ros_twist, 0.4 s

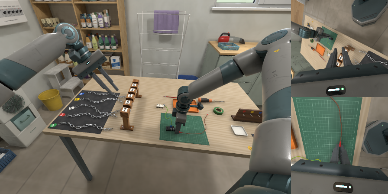R 485 -439 14, 0 0 -100, -75 66 0, 8. L 630 -142 308, -26 -45 -86, -2 89 -46, 20. Camera 133 -43 635, 71 -37 -60, -47 -88 0

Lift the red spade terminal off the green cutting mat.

right_twist: {linear: {x: -0.002, y: 0.000, z: 0.024}, angular: {x: 0.00, y: 0.00, z: 0.00}}
right_gripper: {position: 0.000}
left_twist: {linear: {x: -0.002, y: 0.003, z: 0.002}, angular: {x: 0.00, y: 0.00, z: 0.00}}
left_gripper: {position: 0.020}
